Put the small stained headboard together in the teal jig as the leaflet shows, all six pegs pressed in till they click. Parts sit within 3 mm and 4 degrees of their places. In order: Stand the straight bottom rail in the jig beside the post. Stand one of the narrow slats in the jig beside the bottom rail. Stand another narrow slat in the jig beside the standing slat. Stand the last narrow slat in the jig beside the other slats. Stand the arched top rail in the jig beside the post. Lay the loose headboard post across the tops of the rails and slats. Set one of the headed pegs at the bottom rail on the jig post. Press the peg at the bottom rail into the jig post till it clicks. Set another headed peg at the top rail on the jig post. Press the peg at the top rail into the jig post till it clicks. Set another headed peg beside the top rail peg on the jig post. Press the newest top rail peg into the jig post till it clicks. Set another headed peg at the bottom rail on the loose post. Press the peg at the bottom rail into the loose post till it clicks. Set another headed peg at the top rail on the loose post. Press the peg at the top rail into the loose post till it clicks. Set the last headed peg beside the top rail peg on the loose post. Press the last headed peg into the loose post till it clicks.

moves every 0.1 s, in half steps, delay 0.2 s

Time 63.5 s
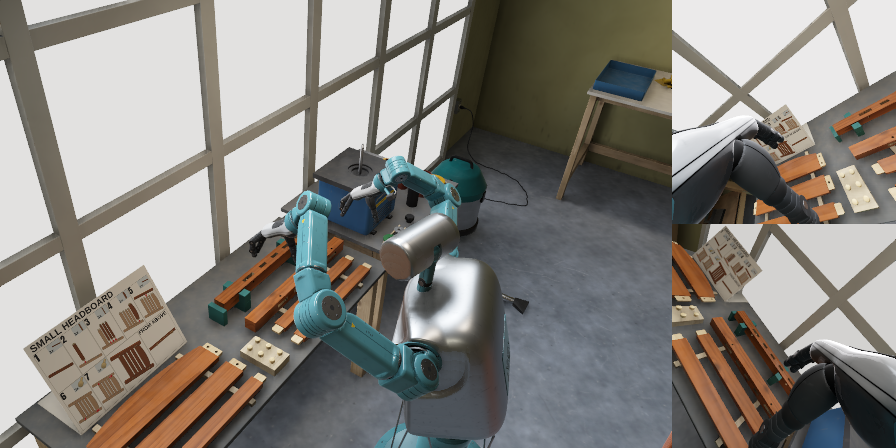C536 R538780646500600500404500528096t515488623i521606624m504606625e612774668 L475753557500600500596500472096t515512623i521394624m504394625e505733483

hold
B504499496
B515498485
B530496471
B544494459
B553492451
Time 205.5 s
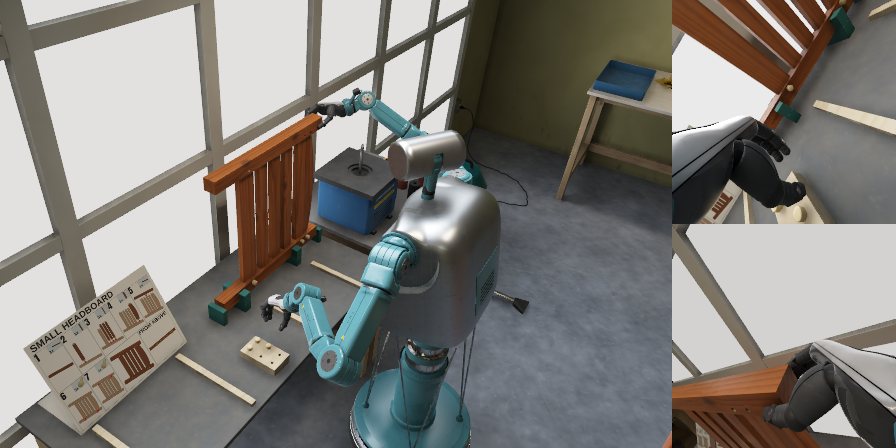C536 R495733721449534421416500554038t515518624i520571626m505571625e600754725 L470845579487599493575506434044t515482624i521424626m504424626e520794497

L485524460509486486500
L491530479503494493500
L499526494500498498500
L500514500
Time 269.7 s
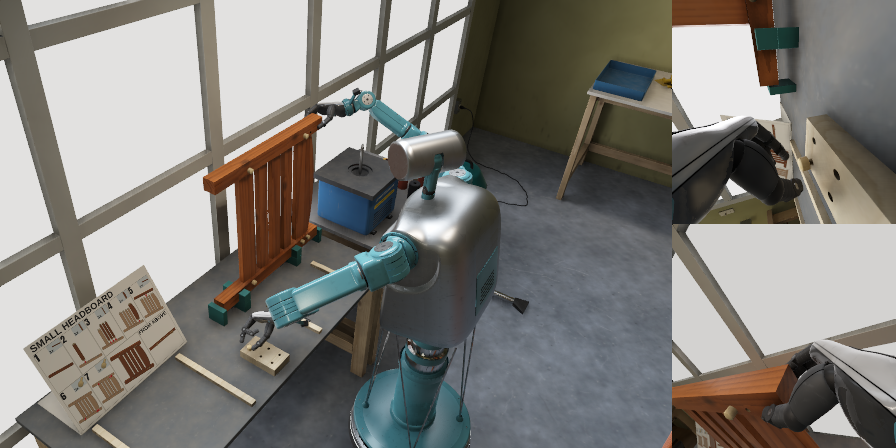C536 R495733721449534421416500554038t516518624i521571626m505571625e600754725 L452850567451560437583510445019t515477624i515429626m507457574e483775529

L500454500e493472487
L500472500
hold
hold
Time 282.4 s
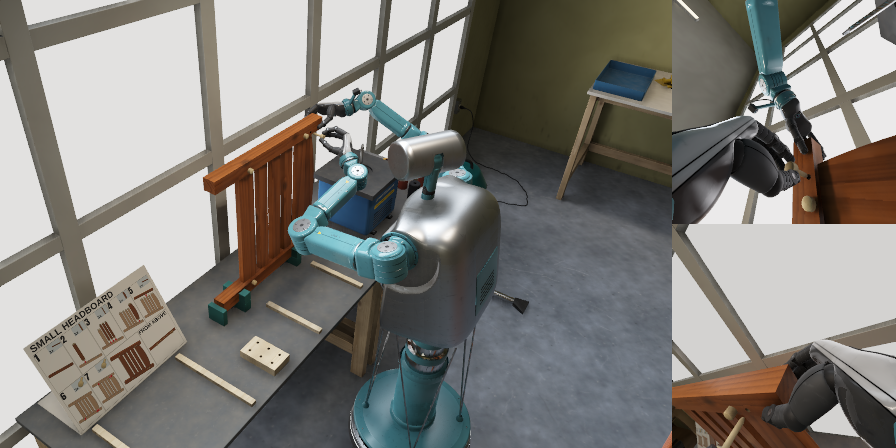C536 R495733721449534421416500554038t516518624i522571626m504571625e600754725 L505735698416499554453550427009t516466624i521441626m504444624e494765597

hold
hold
L497502503
L495502505500502502500t502482494m500502499
L493502506
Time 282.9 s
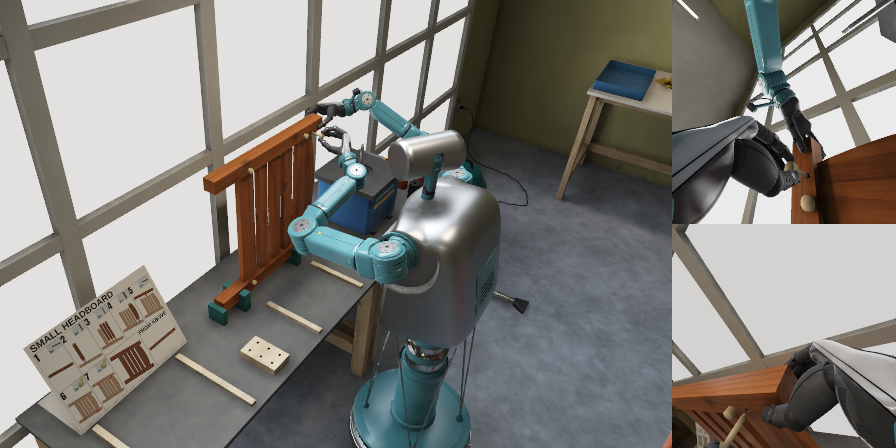C536 R495733721449534421416500554038t516518624i522571626m504571625e600754725 L504735699416499554453550427009t516466624i521441626m504444624e494765597

L491502506
L489500506
L489500506
hold
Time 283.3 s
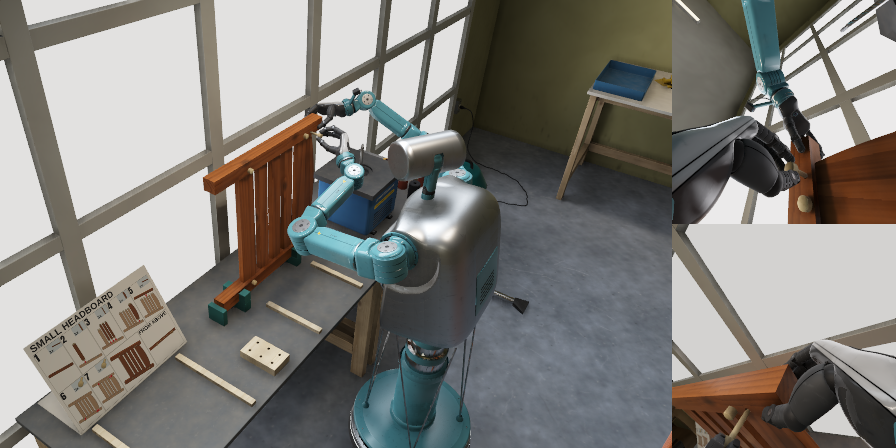C536 R495733721449534421416500554038t516518624i522571626m504571625e600754725 L503735700416498555451550428009t515467624i521441626m504444624e494765596

L498500502
hold
hold
L495498503
L489498506t502483494i499517493
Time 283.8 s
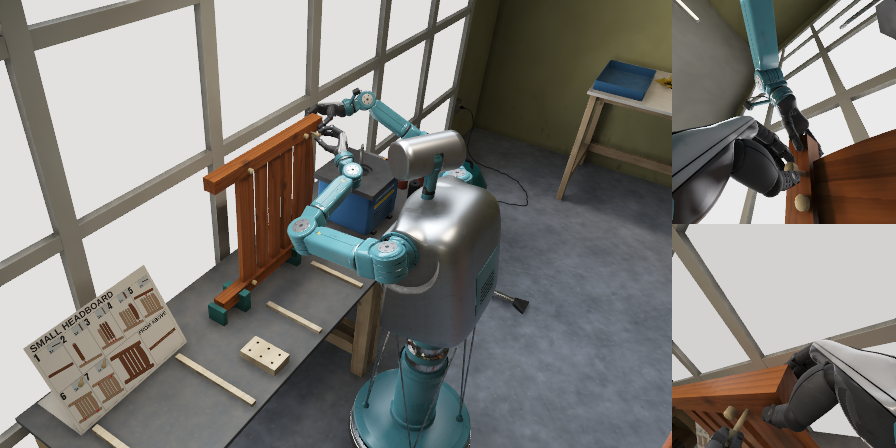C536 R495733721449534421416500554038t516518624i522571626m504571625e600754725 L502735701416498555452550428009t515467624i521441626m504444624e494765596

L486498509
L486500509
L484500510t503480492i497518492m501503498
Ri498475492m501484494 L482500510t505476491i497520491m501505498
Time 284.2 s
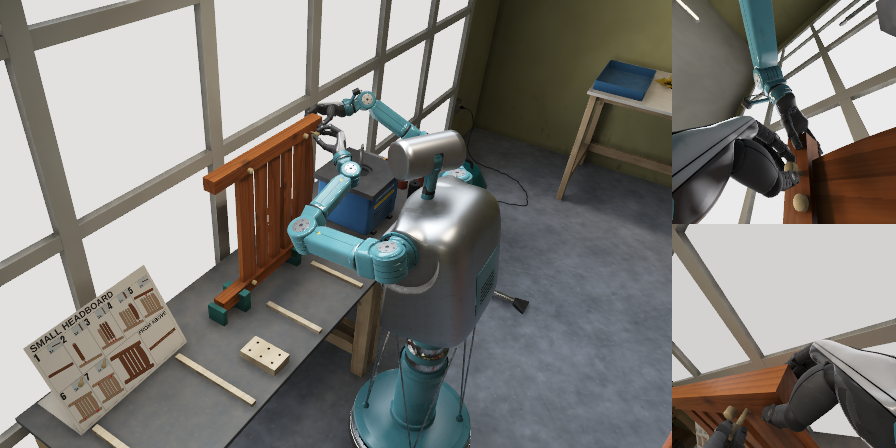C536 R495733721449534421416500554038t516518624i522571626m504571625e600754725 L500735702417498555451550428009t514466624i523442626m504443624e494765596

Lt506473488i497522489m500506497
Lt506471487i496523488m500507497
Lt507472488i494522489
hold
